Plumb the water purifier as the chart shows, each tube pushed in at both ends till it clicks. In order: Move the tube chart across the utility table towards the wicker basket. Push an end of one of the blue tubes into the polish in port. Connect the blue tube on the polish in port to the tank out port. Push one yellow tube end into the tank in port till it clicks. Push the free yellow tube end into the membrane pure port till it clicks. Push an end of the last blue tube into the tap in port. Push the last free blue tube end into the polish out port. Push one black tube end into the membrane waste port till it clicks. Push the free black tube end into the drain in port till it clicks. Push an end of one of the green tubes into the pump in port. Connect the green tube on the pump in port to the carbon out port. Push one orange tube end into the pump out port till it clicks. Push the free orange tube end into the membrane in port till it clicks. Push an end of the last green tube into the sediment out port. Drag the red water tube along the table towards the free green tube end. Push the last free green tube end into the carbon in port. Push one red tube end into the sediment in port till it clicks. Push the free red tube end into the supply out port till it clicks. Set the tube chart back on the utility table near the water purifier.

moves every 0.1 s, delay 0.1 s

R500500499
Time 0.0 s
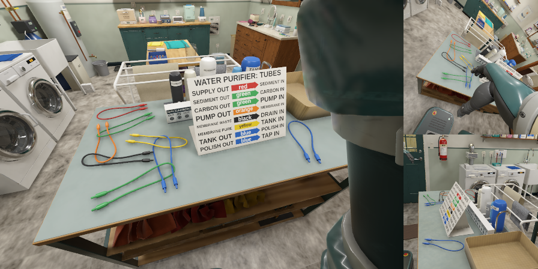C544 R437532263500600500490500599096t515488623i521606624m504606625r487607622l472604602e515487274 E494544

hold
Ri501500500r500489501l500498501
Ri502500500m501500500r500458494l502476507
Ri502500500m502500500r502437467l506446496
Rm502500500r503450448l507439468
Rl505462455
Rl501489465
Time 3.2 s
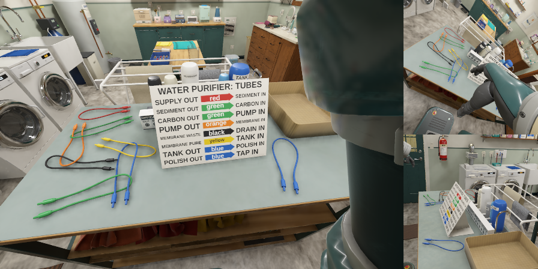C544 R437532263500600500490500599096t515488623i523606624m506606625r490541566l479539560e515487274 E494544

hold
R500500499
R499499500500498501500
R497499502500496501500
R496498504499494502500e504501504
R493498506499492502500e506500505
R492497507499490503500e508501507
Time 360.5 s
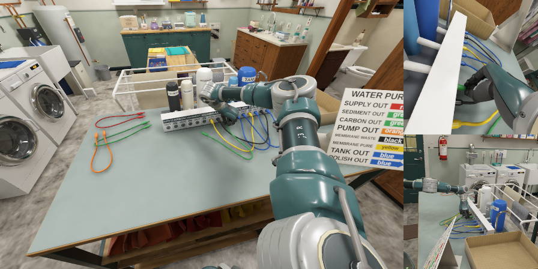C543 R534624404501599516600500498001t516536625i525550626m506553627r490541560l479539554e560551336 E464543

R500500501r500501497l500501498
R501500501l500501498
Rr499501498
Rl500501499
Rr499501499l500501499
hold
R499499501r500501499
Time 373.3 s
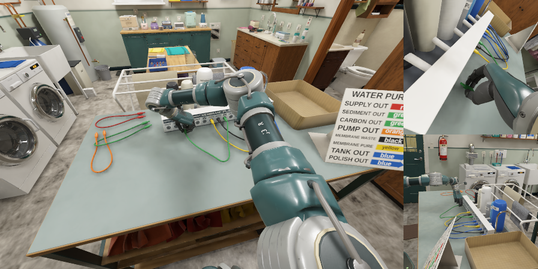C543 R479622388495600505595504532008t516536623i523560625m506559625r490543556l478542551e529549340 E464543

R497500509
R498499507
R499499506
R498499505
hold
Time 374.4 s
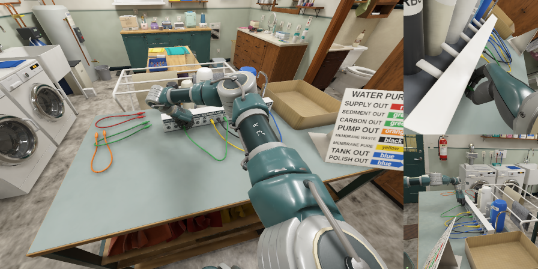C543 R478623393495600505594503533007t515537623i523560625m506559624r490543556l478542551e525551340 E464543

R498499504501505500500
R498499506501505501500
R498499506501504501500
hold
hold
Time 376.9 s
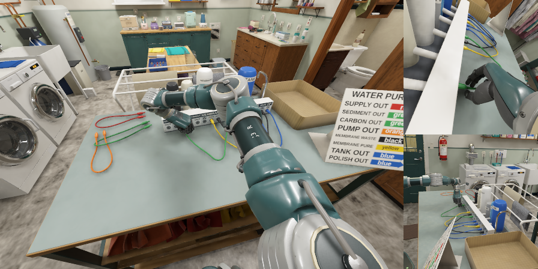C543 R479624388500599515600500498011t515534624i524560625m506561626r490540566l478539559e521553340 E464543

Rt500504500i500495500m500494499
Rt500504500i500495500m500493499
Rt500505500i500495500
Rt500506500i500499500m500493499
Rt500504499i500498499m499496498
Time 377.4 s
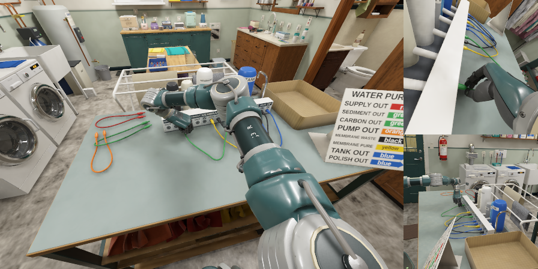C543 R479624388500599515600500498004t515537626i524555626m507557627r490540566l478539559e521553340 E464543

Rt501518494i498490497m499488495r500500498l501500499
Rt503530487i496484494m498482491r500500497l501500497
Rt504538480i495480491m498478488
Ri495480491r500500497l501501497
R500500500t505538480r500500497
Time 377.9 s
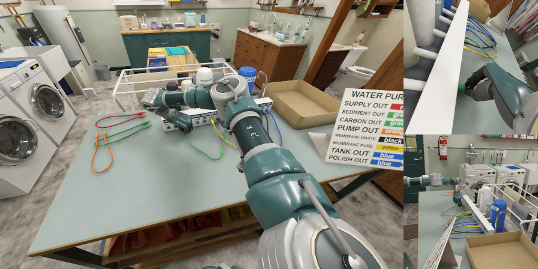C543 R479624388500599516600500498001t515538625i523554626m506555627r490540563l479539556e521553340 E464543

Rl501501498
R501500500r500500497l500500498
Rl500500498
R501500500r500501497l500500498
R501500500l500501498
Rt505538480r500501498
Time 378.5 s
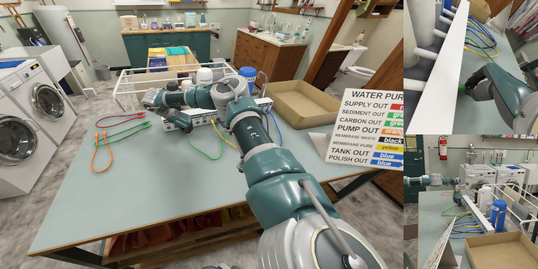C543 R479624389500599515600500498001t515538625i523554626m506555626r490541557l478541552e521553340 E464543

R501500500r500501498l500501499
Rl500501499
R501500501500501500500r500501499
R500500504501504500500r500501499
R498500507501507500500
R497500509502509501500
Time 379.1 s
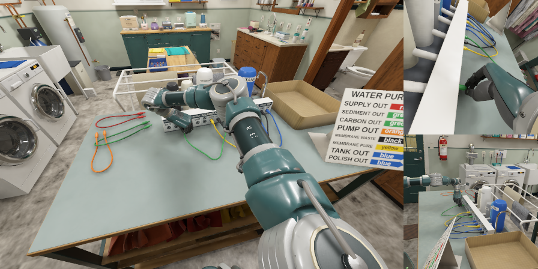C543 R479624390501599515600500492001t514538625i522554626m505554626r490543556l478542551e519554341 E464543

R497500511502509501500
R497499511502506501500
hold
R498498509
R498498509502501500500i497478490
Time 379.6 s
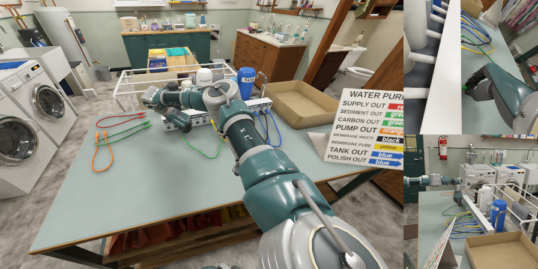C543 R478623391502599515599500486001t514538625i522555627m505554626r490543556l478542551e516555341 E464543

R498497509
R499497509
hold
R499497509
R498497508
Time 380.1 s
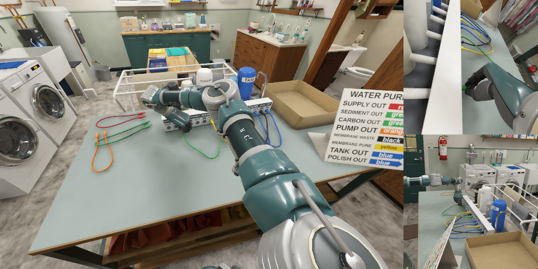C543 R478623391502599515599500485001t514538625i522555627m505554626r490543556l478542551e515555341 E464543

R497497508
R496499508
R497500507502499501500
R499501505502494501500
R501501503500490500500
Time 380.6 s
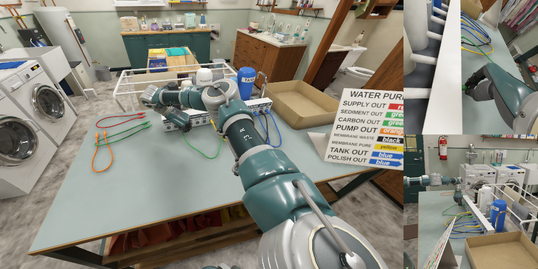C543 R478623391502599516599500488001t515538625i523555627m506554626r490543556l478542551e516555341 E464543

R502501501500490500500
R502500499500492500500
R502500499
hold
hold
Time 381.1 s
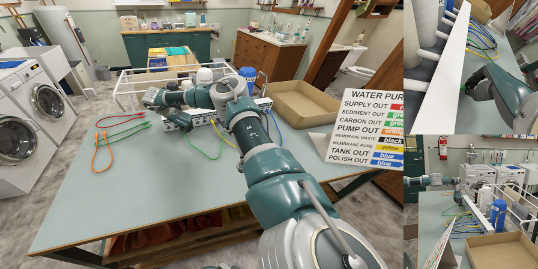C543 R479623390500599515600500500001t515538625i523554626m506554626r490543556l478542551e521553340 E464543

R499500501t505537481i496480491
R499501502501502500500t503526488i498488494m500488493r500499502l500499501
R498501501t501504496i500503498m500503497r500498506l501499503
R498500501t500488499i501514499m500514499l501498507
Rt499485500i501515500m499515500l500499505
R499497498500499500500t501484501i500513500m499513500r500500502l500499502
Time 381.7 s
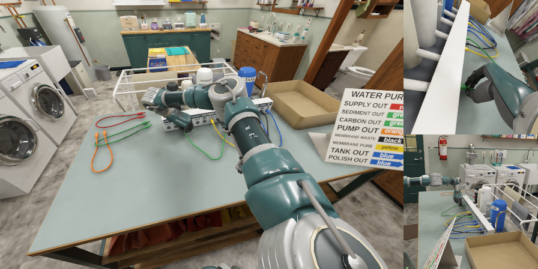C543 R479623390501599516600500498014t515534624i524562625m506563625r490541561l479540556e520553340 E464543

R501487492499495501500t500493500i499505500m500504500r500500502l500500502
R504477486497490501500t500499500i499500500
R509476475496486501500i500499500m500498500r500500502
R511482465495484501500r500500502l500500501e535481499
R512487463496484501500m500499500r500500502
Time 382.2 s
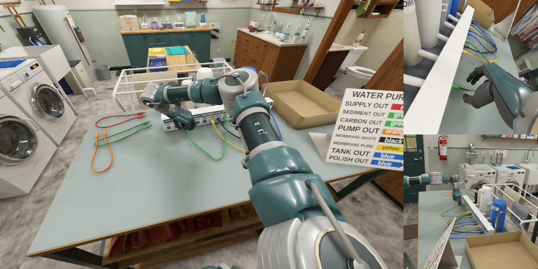C543 R481616383497599511599501514031t515524624i524569625m506570625r490540564l478540558e532546340 E464543

R510490468496487501500
R506495480497493501500
hold
R499500498500499500500
hold
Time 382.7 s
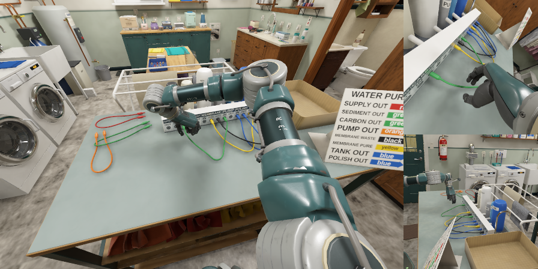C543 R484612372494600506596504529030t515524624i524569625m506569625r490540566l478540559e539543339 E464543

hold
hold
hold
R497501508501506499500t500501500
R493502518503512499500t501509498i499496499m500496499r500500499l501500500
R490504524504515499500t500502500i500498500m500498500r500500501l501500501
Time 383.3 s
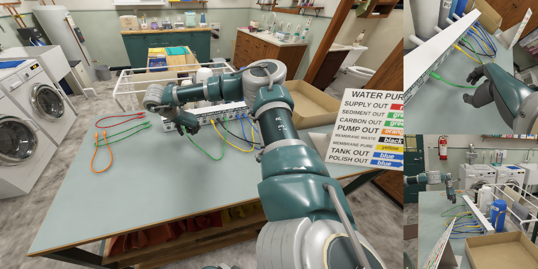C543 R483613376495600509598503522027t515526624i524568625m506569625r490540565l478540559e535544340 E464543

R490504526505516499500t500507498i500496499m500497499r499500500l501500500
R491505524505515499500t501518495i499491498m500492497r500500498l500500498
R493507520504512499500t500498501i500501501m500501501r500499500l500499500
R495512513502507499500t500502500i500499500m500498500r500500499l500500499
R497516507t499490503i501503501m500503502r500500502l500500501
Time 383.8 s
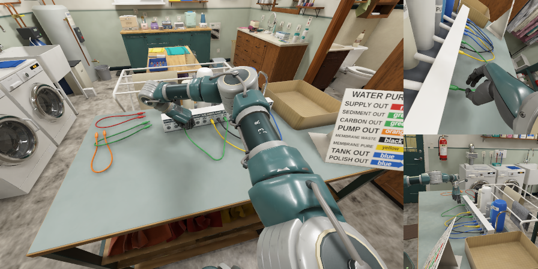C543 R479617388500599515600500499016t515534623i523564625m506565624r490540565l479539559e522549340 E464543

R499518502l500500501
R500515500501500500500m500501501r500500501
R500509499
hold
hold
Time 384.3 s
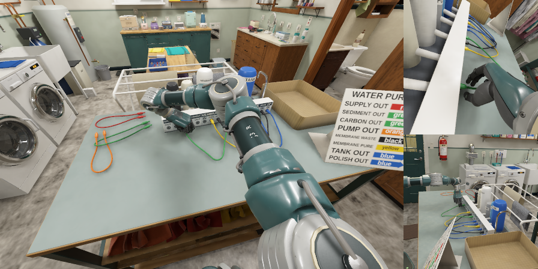C543 R479624389500599516600500498021t515529624i524565625m506565625r490540566l479539560e520553340 E464543

Rt500503500i500499500m500497500
Rt500505500i500496500m500495500
Rt500505500m500495500
Rt500504500i500496500m500495500
Rt500504500i500496500m500494500
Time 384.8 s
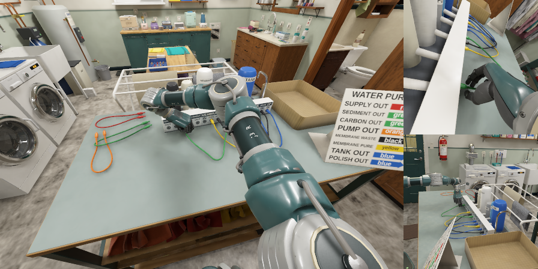C543 R479624389500599516600500498012t515534624i524561625m506561626r490540566l479539560e520553340 E464543

Rt500504500i500496500m500494499
Rt500504500i500496500m500493499
Rt500504500i500496500m500493499
Rt500505500i500496500
Rt500506500i499500500m500499499
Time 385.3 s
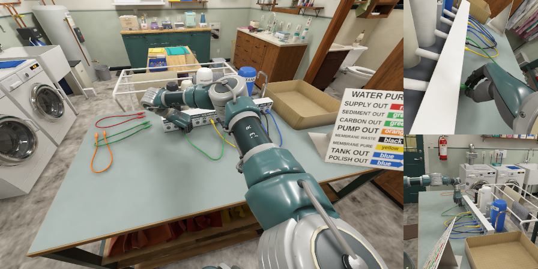C543 R479623389500599516600500498004t515537625i524556626m507556627r490540566l479539560e520553340 E464543

Rt500508498i499496499m499493497
Rt502521491i498489496m498486493r500501498l500500498
Rt503532484i496482493m498479490r500500497l501500497
Rt505536481i495481492m498478488r500500497
Rt505536481r500500497l501501497
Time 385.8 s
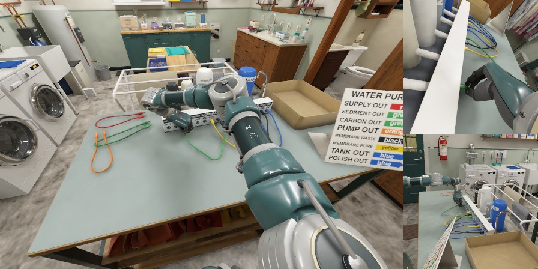C543 R478623389500599516600500498001t515539625i520556626m506555626r490540563l479539557e520553340 E464543

Ri499481491r500500497
Rr500500497l500500498
R501500500r500500497l500500498
Rl500500498
R502499501r500501497l500501498
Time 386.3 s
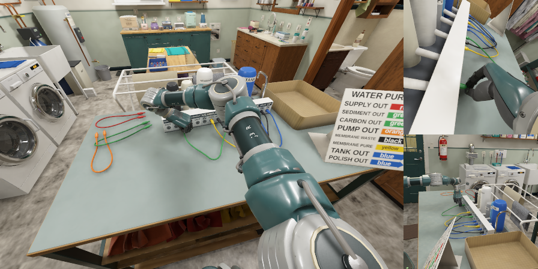C543 R479623389500599515600500499001t516539625i521556626m508556627r490540559l479540553e520553340 E464543

R502499501l500501498
hold
Rr499501499l500501499
hold
Rr500501499
R501500501r500501499
R501500502501503500500
R500500503501505500500r500501499
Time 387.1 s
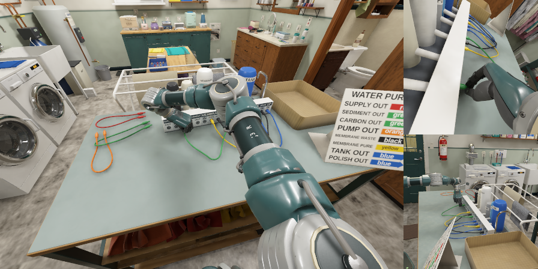C543 R479624390500599515600500498001t516539625i521555626m508556627r490542556l478541551e520553340 E464543

R499501504501506500500
R499500506501506501500
R499499505
R499499505502502500500
R499498505
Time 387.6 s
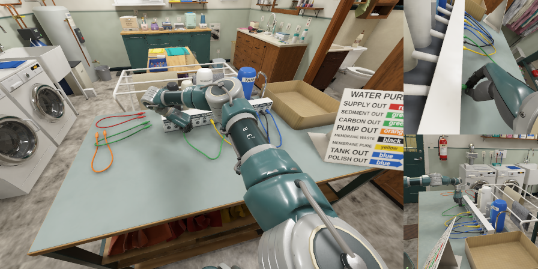C543 R478624391501599515600500491001t516540625i521556626m508556627r490543556l478541551e517554341 E464543

R499497504
hold
R500497504
R501496504
R500496504
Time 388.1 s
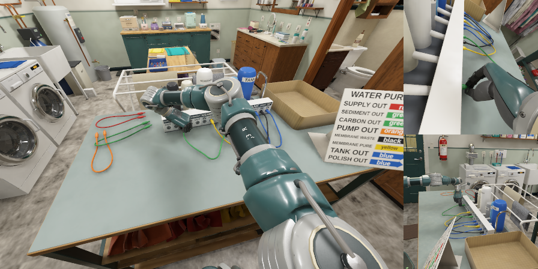C543 R478623391502599516600500490001t516540625i521556626m508556627r490543556l478541551e517554340 E464543

hold
R498497503
R498498503
R498499503501500501500
R500500502501497500500
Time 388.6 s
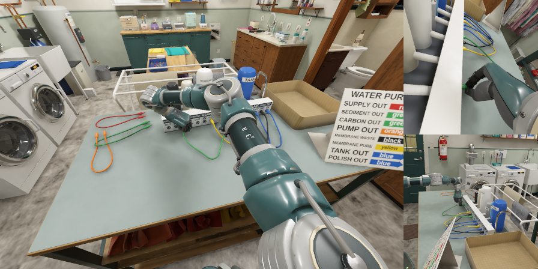C543 R478623391501599516600500490001t516540625i521556626m508556627r490543556l478541551e517554340 E464543

R502500502500494500500
R503500500500493500500
R504499498500494500500
R503499498500496500500
hold
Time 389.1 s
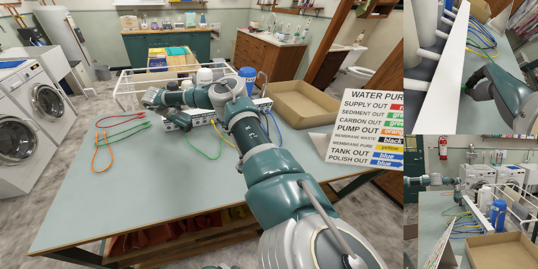C543 R479623390500599515600500500001t516539625i521556626m508556627r490543556l478541551e521553340 E464543

R501499499
hold
Rt503535482
R500499500501502500500t502524488i499489494m497487492r500499502l500500501
R500500501t500502497i501503499m498502497r500498507l500499503
R499500501501502500500t499487500i502512500m499512499r500498506l501498507
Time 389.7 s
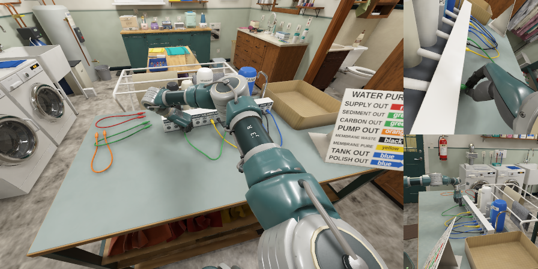C543 R479623390500599515600500499004t515538624i522557625m506558625r490541560l478541553e521553340 E464543

R499499499t500484500i502514500m499514499
Rt500484501m500512500r500500502
R499497496500499500500t500493500m500504500r500500502l500500502
R501488493499495500500t500499500i500501500r500500502
R503478487497490501500r500500502
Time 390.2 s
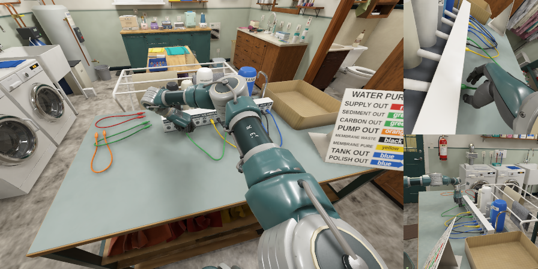C543 R479620388499599515600500503032t515523624i524570625m506570625r490541564l479539559e522551340 E464543

R508476476496486501500m500499500r500500502
R511481465495483501500t500501500
R512487463496484501500e533485498
R510490467496487501500
R506494480
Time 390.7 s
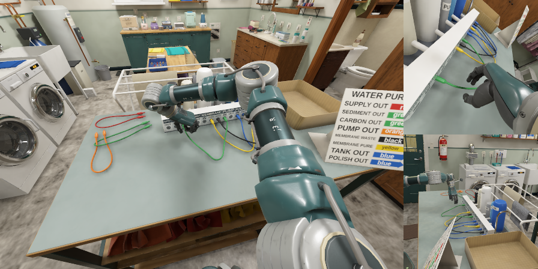C543 R484613374495600508596503527030t515524624i524570625m506569625r490541566l479539559e538543340 E464543

R501498492499497500500
hold
hold
hold
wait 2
Rt500499500i500502501
